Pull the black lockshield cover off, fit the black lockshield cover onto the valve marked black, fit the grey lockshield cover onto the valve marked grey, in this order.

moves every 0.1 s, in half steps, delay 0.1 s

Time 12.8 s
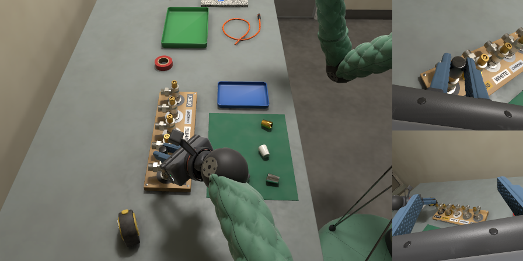C551 R537593463412508454455514588110e635704489 L474658363436550559568500574021e555626213

L502508499
L502510499e497502506
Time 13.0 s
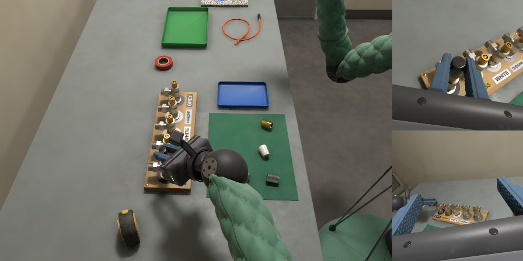C551 R537593463412508454455514588110e635704489 L474658363436550559568500574021e555627213

L504514498
L504518498
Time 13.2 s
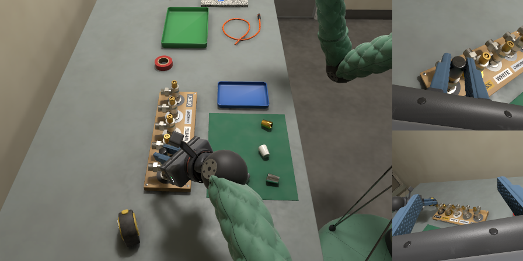C551 R537593463412508454455514588110e635704489 L474659363436550559568500574021e555627213

L502524499
L502522499
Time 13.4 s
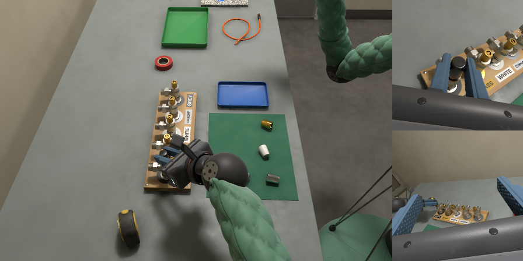C551 R537593463412508454455514588110e635704489 L474662363436549559568500574021e555628213

L502518499
L502520499
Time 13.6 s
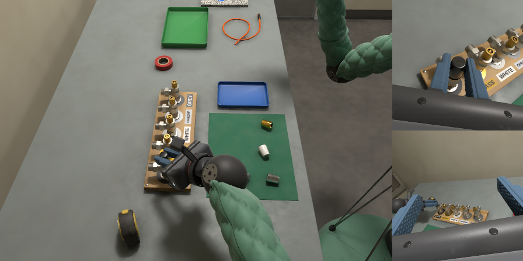C551 R537593463412508454455514588110e635704489 L474663363436549559568500574021e556629213

hold
L503512501
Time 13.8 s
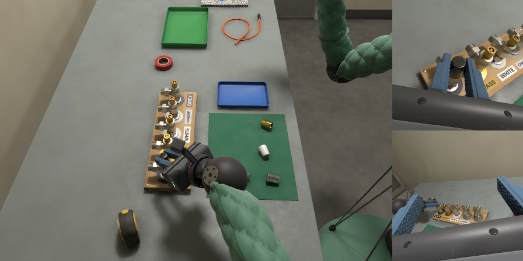C551 R537593463412508454455514588110e635704489 L474663363436549559568500574021e556631213

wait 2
L503504501
L503496501
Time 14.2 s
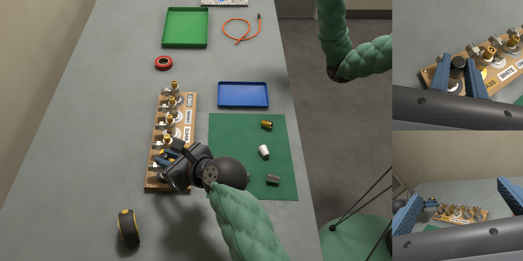C551 R537593463412508454455514588110e635704489 L474664363436549559568500574021e556631213

L503494501
hold
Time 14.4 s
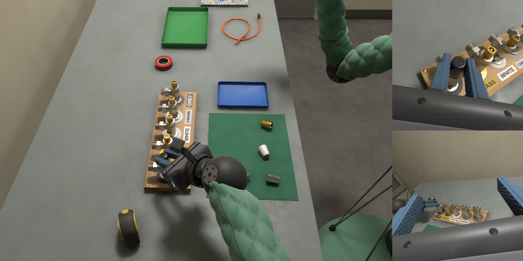C551 R536593463412508454455514588110e635704489 L474664363436549559568500574021e556631213

hold
L503494501500500500521
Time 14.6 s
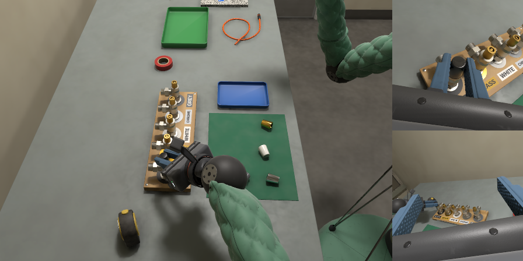C551 R536593463412508454455514588110e635704489 L474664363436550559568500574021e556630213

hold
hold
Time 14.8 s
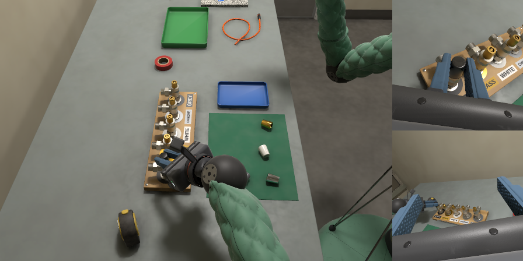C551 R537593463412508454455514588110e635704489 L474664363436550559567500574021e556630213

hold
hold
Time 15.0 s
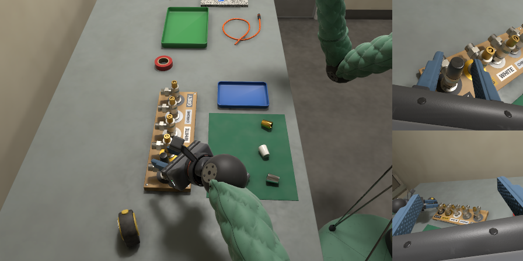C551 R537593463412508454455514588110e635704489 L474663363436550559568500574042e555630213

hold
L509488491e500490496
L521472480e505478484
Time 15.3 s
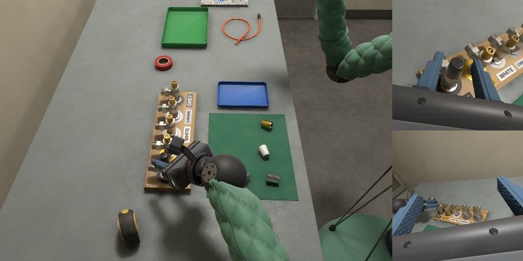C551 R537593463412508454455514588110e635704489 L474663363436550559568500574042e555630213

L530458471e510470472
L534454471
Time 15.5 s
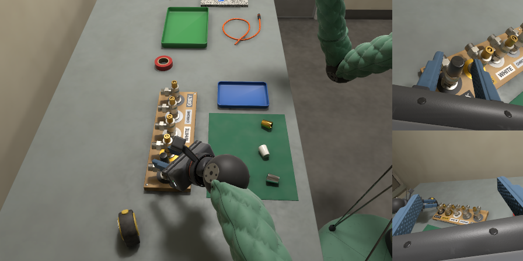C551 R536593463412508454455514588110e635704489 L475661361436550559567500574042e556628211

L526464475
L514478488
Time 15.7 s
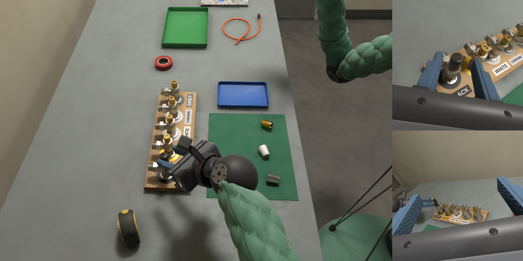C551 R537593463412508454455514588110e635704489 L479657358436550559567500574042e558625208

hold
hold
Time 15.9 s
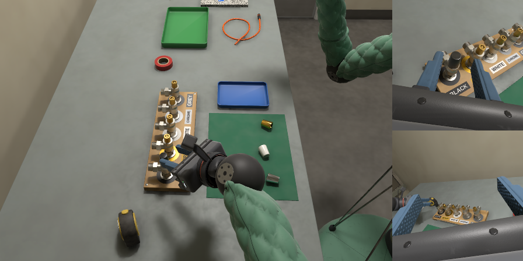C551 R537593463412508454455514588110e635704489 L480654357436550559568500574042e559624206

hold
hold
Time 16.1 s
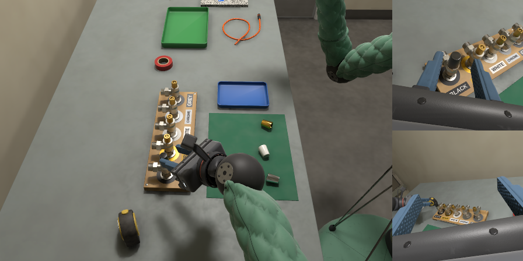C551 R536593463412508454455514588110e635704489 L480654357436550559568500574042e559624206

hold
L503498496
L503498496
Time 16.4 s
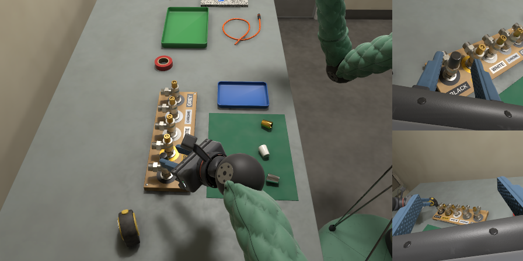C551 R537593463412508454455514588110e635704489 L480654357436550559568500574042e559624206

hold
hold
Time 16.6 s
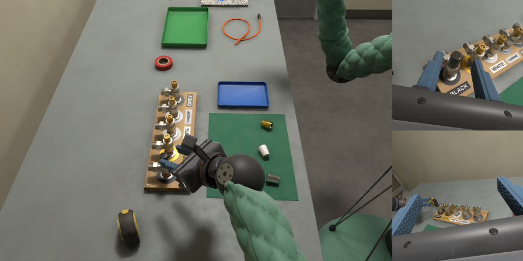C551 R537593463412508454455514588110e635704489 L480654357436550559568500574042e559624206

L514476502495500503508
L529456503487502505500
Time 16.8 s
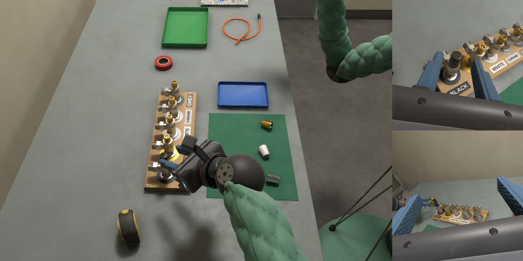C551 R537593463412508454455514588110e635704489 L480654357436550559568500574042e559624206

L544446506468506508500e474416516
L553450506452510512500e465382532
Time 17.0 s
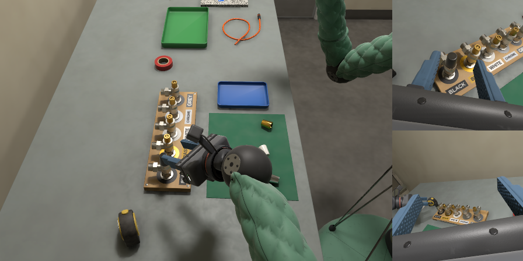C551 R536593463412508454455514588110e635704489 L484649357436552556568506573050e558620206

Re498500501 L556456507439514514500e461364545
L556470504436516511500e463370558
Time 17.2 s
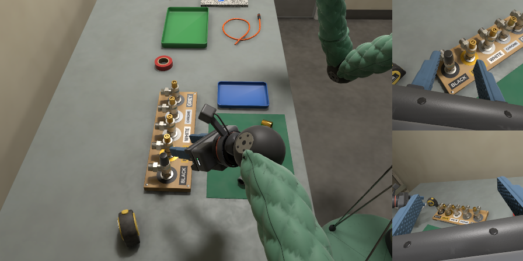C551 R537593463412508454455514588110e636703488 L489645358435559548570522568050e555609208

L554480504436518507500e468378560
L551484503437520504500e472382571
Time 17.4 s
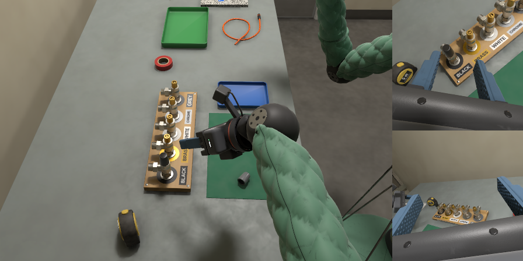C551 R537593463412508454455514588110e635704488 L495642359435567537573539556050e551596213

L550494501437520501500e475394574
L547498500438522498500e478404579
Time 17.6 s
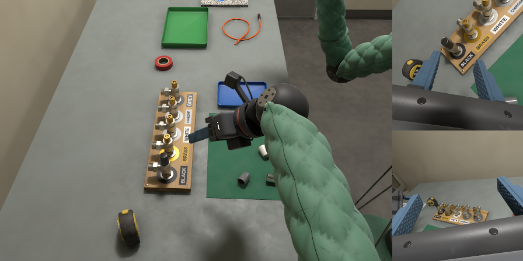C551 R536593463412508454455514588110e635704489 L499641359437573527576551541050e549583219

L548502502439524496500e481414580
L548506502439524491500e483420588
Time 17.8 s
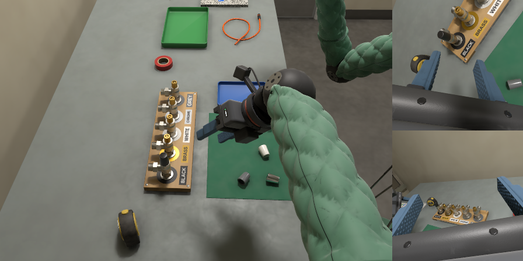C551 R537593463412508454455514588110e635704489 L504642359439578515579557523050e547573226

L547512500440524489500
L546512501441526486500
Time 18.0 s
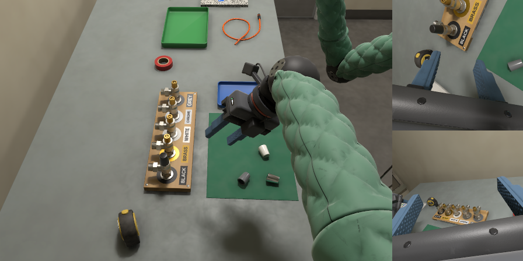C551 R537593463412508454455514588110e635704489 L509643360442582504582557504050e545564235

L550518501443528482500
L547524500446526479500
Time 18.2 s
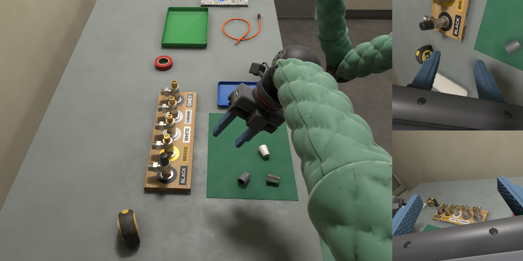C551 R537593463412508454455514588110e635704489 L513645360447584491584551484050e544558244

L545530499447528476500
L546538501448528473500
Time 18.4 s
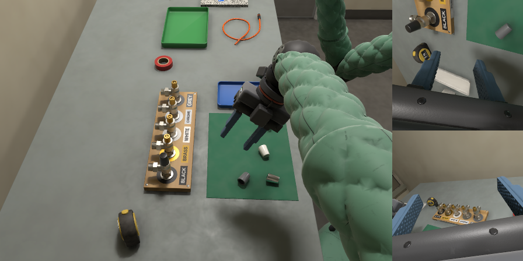C551 R537593463412508454455514588110e635704489 L518648360452585480585540467050e543554252

L546550501448528471500
L543564500453526470500
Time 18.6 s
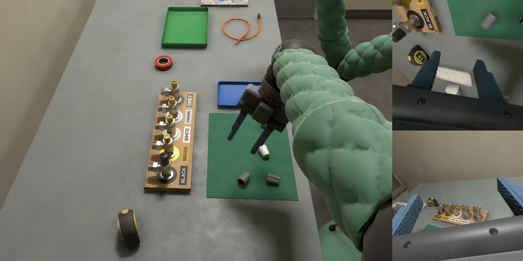C551 R537593463412508454455514588110e635704489 L522652361458585469584524452050e541553261

L537576501466518477500e478538579
L525578500481510485500e480546558
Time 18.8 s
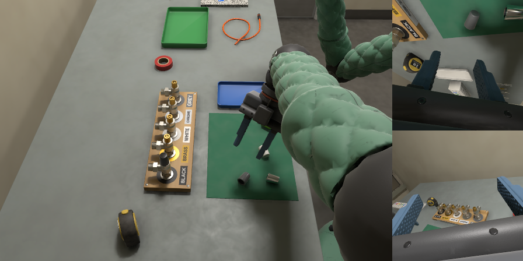C551 R537593463412508454455514588110e635704489 L526659361464583459581507442050e539554270

L515560499
L508538498499502498500
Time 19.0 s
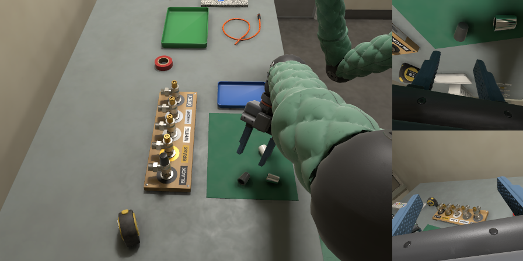C551 R536593463412508454455514588110e635703489 L528668361466583455580500440050e537558276

L504516498
hold
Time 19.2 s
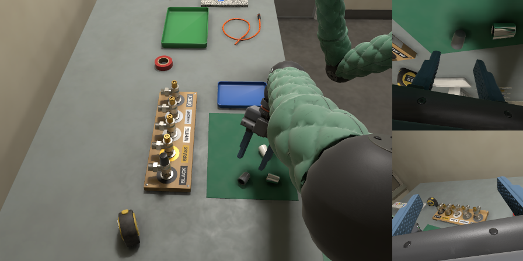C551 R537593463412508454455514588110e635703489 L529671361466583455580500439050e537561277

hold
hold
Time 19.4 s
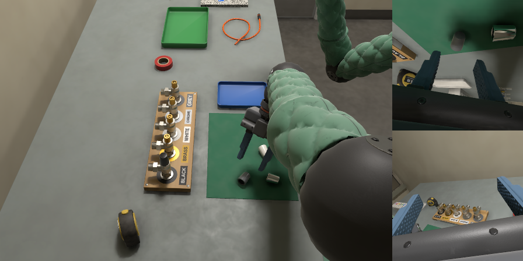C551 R537593463412508454455514588110e635703489 L529671361466583455580500439050e536562277

hold
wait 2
L501498497
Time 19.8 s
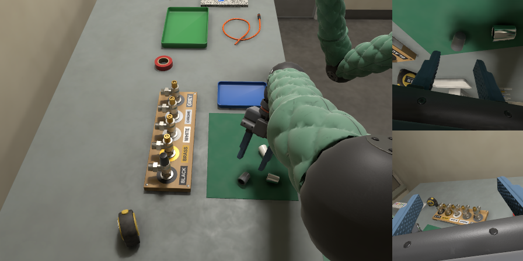C551 R537593463412508454455514588110e635703489 L529671361466583455580500439050e536562277

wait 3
L500512496
L495528491500502500500
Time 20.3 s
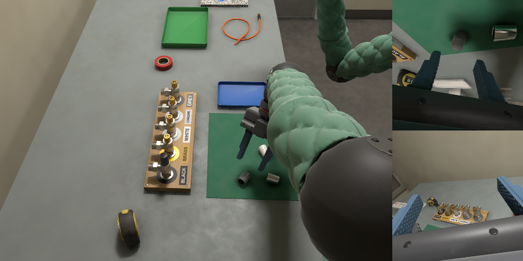C551 R537593463412508454455514588110e635703489 L528671361466583455580500439050e536562277

L492538489
L494538488
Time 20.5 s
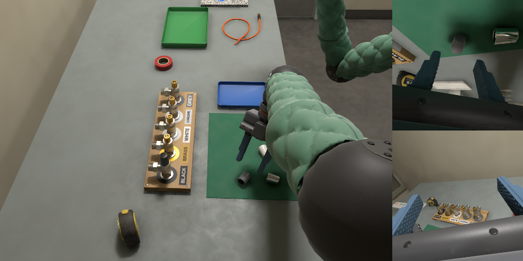C551 R537593463412508454455514588110e635703489 L528674361466583456579500439050e536563277

L496538488
L497534490
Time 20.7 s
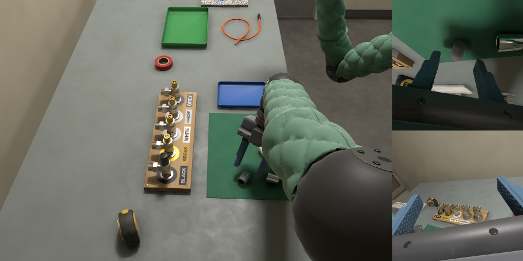C551 R536593463412508454455514588110e635703489 L527678359466583456579500439050e535566277

L498524492
L498512496
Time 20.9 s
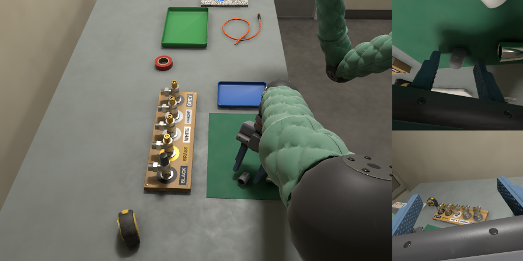C551 R537593463412508454455514588110e635703489 L526682358466583456579500439050e535569277

hold
hold
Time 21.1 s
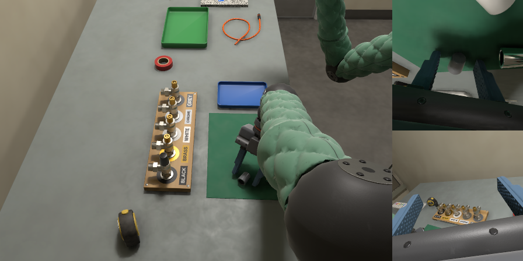C551 R537593463412508454455514588110e635703489 L526684358466583456579500439050e534570277

L503496496
hold
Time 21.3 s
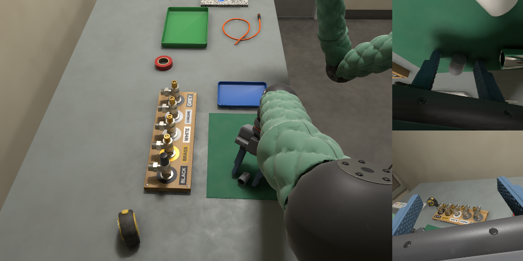C551 R537593463412508454455514588110e635703489 L526684358466583456579500439050e534570277

L501496497500502500460
L502498499500502500460
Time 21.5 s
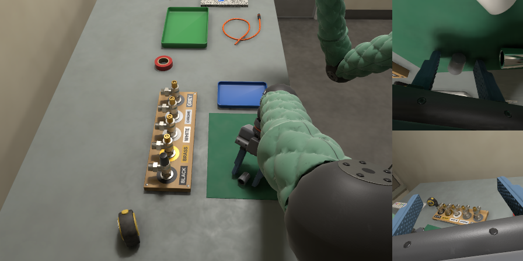C551 R537593463412508454455514588110e635703489 L526684358466583456579500439050e534570277

L502498499501500502460
L504498498501498502460
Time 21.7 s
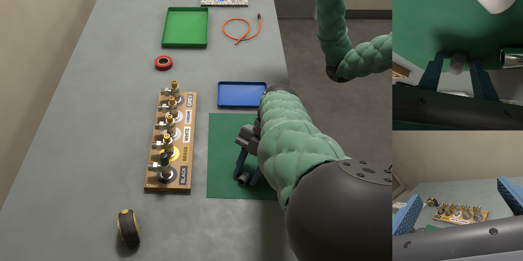C551 R537593463412508454455514588110e635703489 L526684358465583456579500438029e534570277

L504496498500500500500
hold
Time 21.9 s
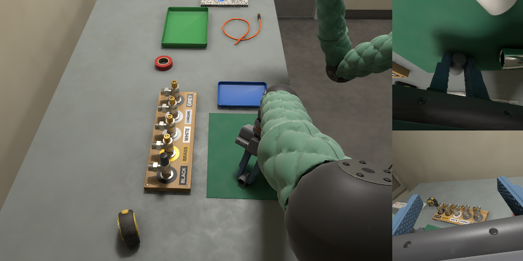C551 R537593463412508454455514588110e635703489 L526684358465583456579501439021e534570277

L502494499
L502486499
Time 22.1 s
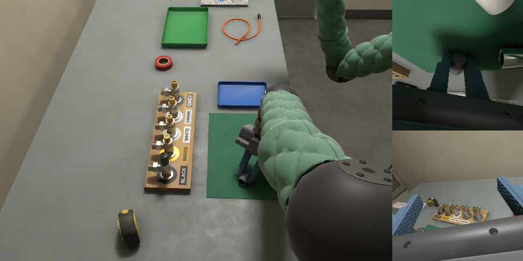C551 R537593463412508454455514588110e635703489 L526684358465583456579500438021e534570277

L502472499
L502454499
